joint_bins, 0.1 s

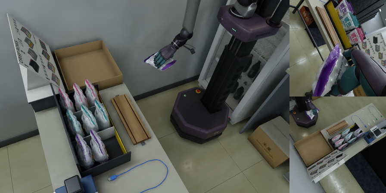R joints 14 66 7 113 -11 -45 -34, 532 -23 955, 25 -23 -94, 89 45 13, 68, tips 15 -1 124, 20 84 126, 4 81 125, -13 79 122, -27 78 109. Torso joints 929. Base. Camera 1128 844 1896, -32 -55 -77, -91 41 8

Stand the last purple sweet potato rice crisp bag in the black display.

138 126 136 130 118 134 139 141 128 128 128 128 128 128 128 128 128 128 128 128 128 128 128 128 128 128 128
